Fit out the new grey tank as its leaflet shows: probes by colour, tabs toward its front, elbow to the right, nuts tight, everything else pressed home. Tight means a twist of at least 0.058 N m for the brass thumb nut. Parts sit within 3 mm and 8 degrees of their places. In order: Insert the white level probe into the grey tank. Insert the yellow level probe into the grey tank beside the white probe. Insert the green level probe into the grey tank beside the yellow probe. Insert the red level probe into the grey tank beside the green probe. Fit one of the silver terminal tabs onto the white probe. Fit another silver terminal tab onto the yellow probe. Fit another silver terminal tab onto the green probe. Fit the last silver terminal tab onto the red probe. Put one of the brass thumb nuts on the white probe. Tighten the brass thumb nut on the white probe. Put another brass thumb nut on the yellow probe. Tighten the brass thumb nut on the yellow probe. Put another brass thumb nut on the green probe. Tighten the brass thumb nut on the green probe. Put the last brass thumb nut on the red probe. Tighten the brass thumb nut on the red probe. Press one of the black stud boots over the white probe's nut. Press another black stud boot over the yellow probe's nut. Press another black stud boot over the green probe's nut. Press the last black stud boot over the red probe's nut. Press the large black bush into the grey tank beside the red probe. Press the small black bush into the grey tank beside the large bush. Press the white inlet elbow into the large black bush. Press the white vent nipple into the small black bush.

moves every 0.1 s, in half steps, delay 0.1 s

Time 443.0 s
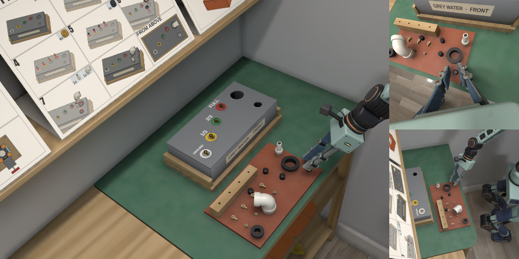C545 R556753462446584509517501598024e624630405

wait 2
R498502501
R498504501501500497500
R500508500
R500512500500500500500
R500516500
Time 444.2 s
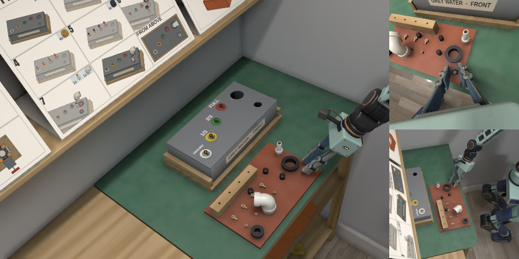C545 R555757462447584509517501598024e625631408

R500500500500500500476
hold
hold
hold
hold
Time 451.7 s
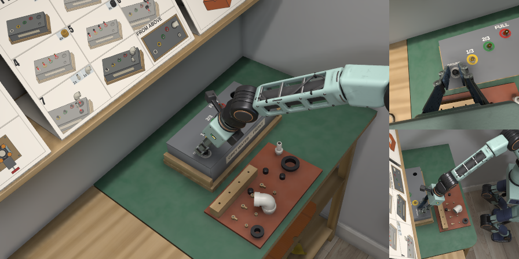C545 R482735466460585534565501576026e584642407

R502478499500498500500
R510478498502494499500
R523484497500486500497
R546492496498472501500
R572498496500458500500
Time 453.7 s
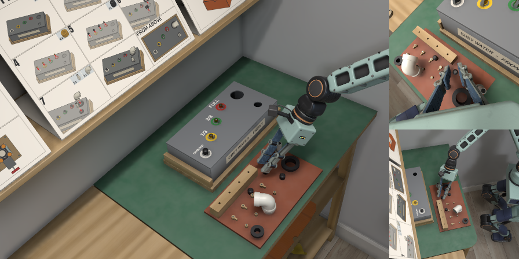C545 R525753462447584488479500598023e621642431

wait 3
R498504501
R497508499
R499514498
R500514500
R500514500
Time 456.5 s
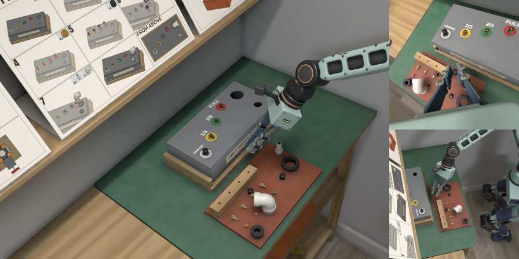C545 R514735468447585501504501600015e615637421

R404476551503566501500
R406492550503566501500
R419498540503556501500
R436500533503546501500
R461502521503528501500
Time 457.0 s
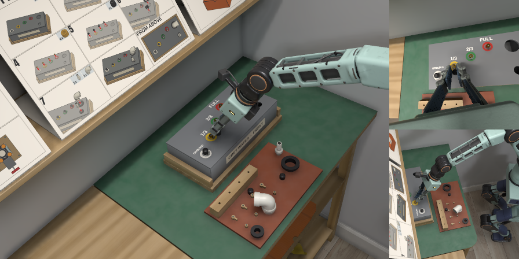C545 R490730480457585529557501582015e592640414

R482506510503514501500
R496512506
R501514502
R501512502
hold
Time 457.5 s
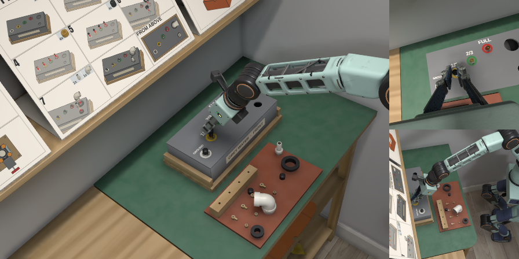C545 R486732482459585534565500576015e584644412

hold
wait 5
R502502499
R501504497
R500506500
R500508500
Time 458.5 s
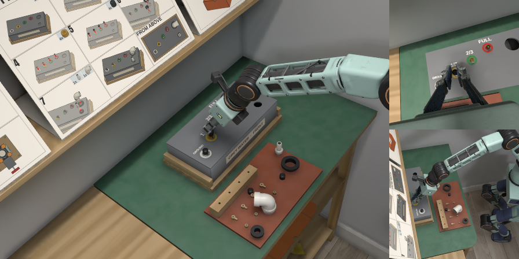C545 R486733482459585534565500576015e584644412

R500510500
R500508500
R500506500
hold
hold
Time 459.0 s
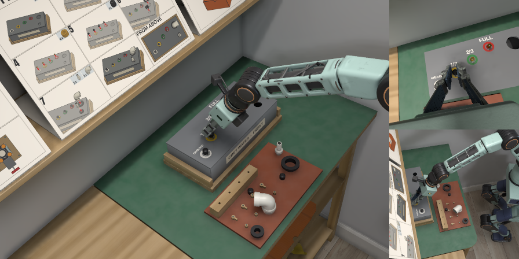C545 R486735482459585534565500576015e583644412

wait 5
R500502500
R500504500
R502510499
R502516499
R502518499
R500520500
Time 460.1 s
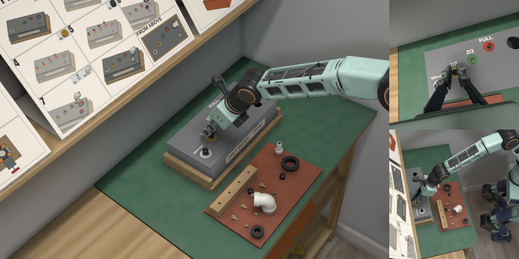C545 R486735482459584535565501576015e583644412

hold
hold
R503514501
R503510501
R503506501
R503502501
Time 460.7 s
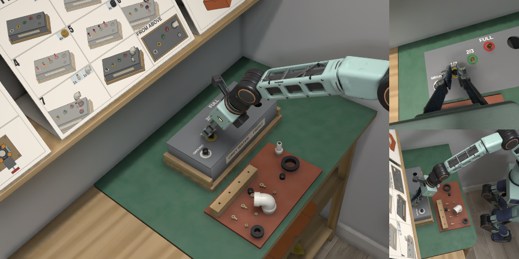C545 R486735482459584534565501576015e583644412

R503498501
R503496501
R503494501
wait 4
R502496499
R502498499499500498510
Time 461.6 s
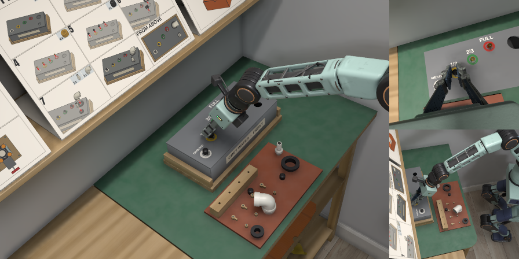C545 R486735482459585534565501576015e583644413

hold
hold
hold
hold
hold
R506488498500496500500
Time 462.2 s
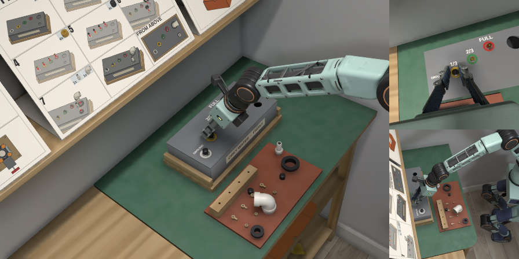C545 R487735482460585534565501576026e583644413

R515478494500492500500
R538478482501480502500
R559484469500464500500
R581490460500450500500
R595498452498442501500
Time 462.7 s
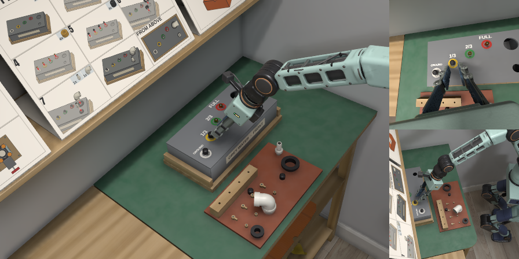C545 R496730477454585525548500588026e594639413

R601500447498440501500
R603502444497436499500
R599514446497436499500
R596530449498438501500
R583552455498448501500
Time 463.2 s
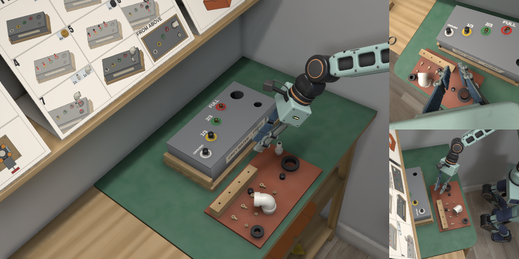C545 R523732463447584496493500600026e618633414

R569572463497458499500
R544580475497472499500
R521572489499486498500
R507548495
R502526499
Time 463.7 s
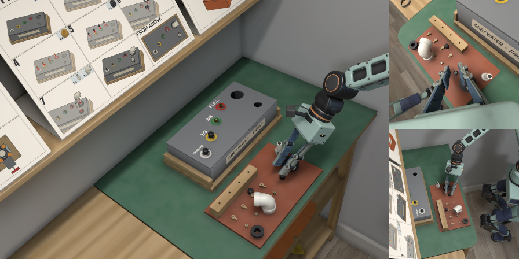C545 R536750456449584481466500594026e626638424

R500510500500500500500
hold
hold
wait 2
R500502500
R500504500
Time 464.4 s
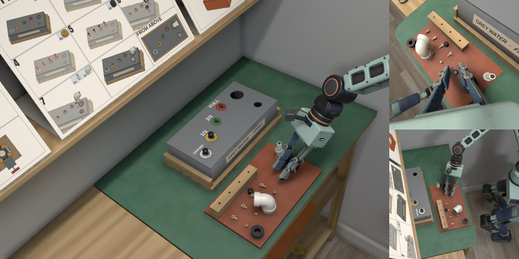C545 R536752456449584481466500594026e626639427

R500508500
R500512500
R500516500
R500516500
R500512500
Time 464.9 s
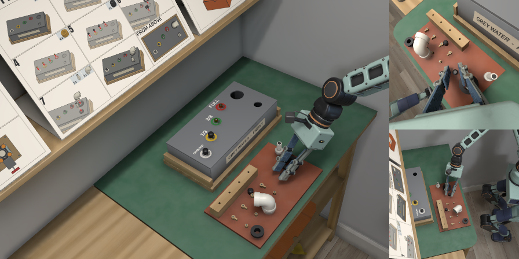C545 R536755456449584481466500594026e625640429

R500508500
hold
hold
R500500500500500500475
hold
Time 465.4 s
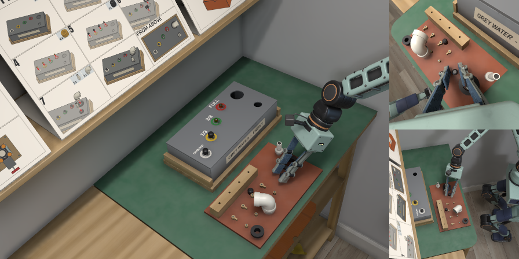C545 R536757456449584481466500594026e625641430

hold
hold
hold
hold
hold
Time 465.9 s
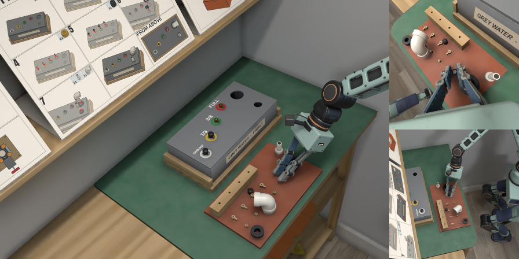C545 R536757456449584481466500594016e625641430

hold
R496488506500504500500
R486472514500510500500
R465444532499522498500
R445420549499536498500
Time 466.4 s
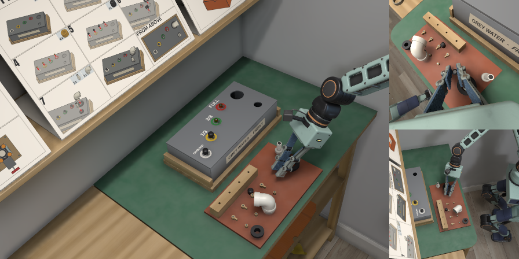C545 R534753458449584484471501596016e625640428

R426406567502548499500
R417410576503556501500
R409432583501560502500
R411460582501560502500
R411484582503560501500
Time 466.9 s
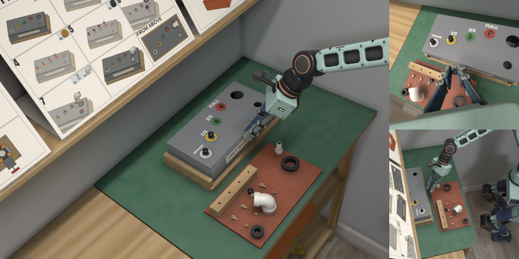C545 R513731477448585508519501598016e612636419

R410494581503560501500
R421502572503552501500
R437502561503544501500
R460502538503528501500
R480504519503514501500
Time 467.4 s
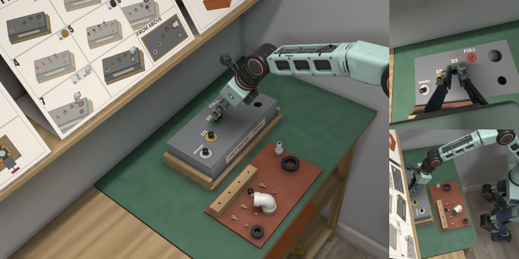C545 R492730496458585531562501579016e588645420

R495512509503506501500
R499516503
R502514499
R502506499
hold
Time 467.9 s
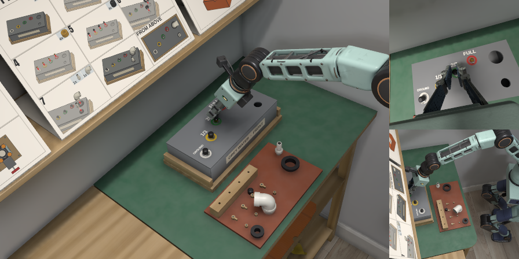C545 R491732498459585534565500576016e584648420

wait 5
R500502500
R500504500
R500508500
R500508500
R500508500
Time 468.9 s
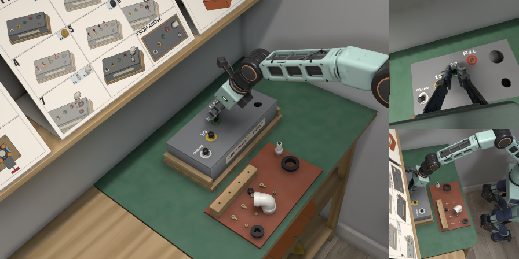C545 R491733498459585534565500576016e584648420

R502506499
R502506499
hold
hold
hold
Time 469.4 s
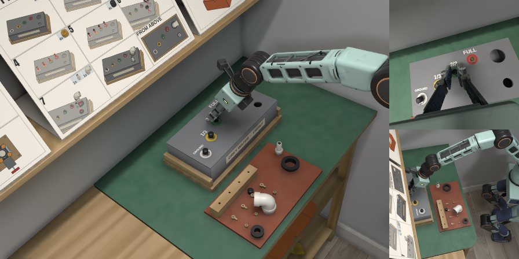C545 R491735498459585534565500576016e584648420

R500502500
R500506500
R500510500
R500516500
R500520500
R500522500
